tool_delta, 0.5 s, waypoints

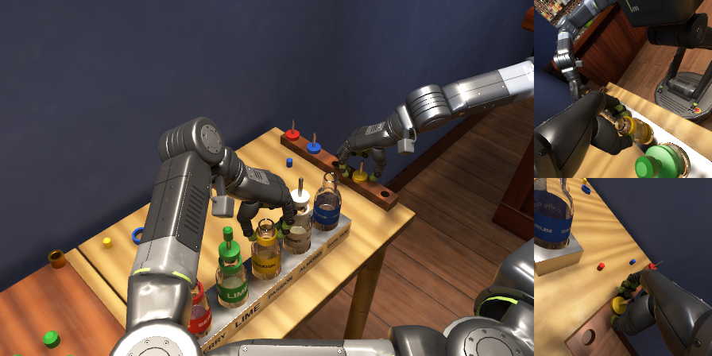R 212 733 792, 0 100 0, -92 0 38, 45, tips 15 17 124, 24 77 125, 7 77 125, -10 40 66, -21 39 60. L 1 622 527, 0 100 -2, -96 -1 -29, 30, tips 16 -23 124, 24 -69 126, 6 -68 125, -10 -43 56, -22 -42 51. Base. Camera 775, 0 69 73, 100 0 0

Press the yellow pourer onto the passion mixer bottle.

R500500502500500500476t500513500i500487500m500487500r500500500l500500500 L499500498500500500501t500501500i500499500m500499500r500500500l501500500 B500500500
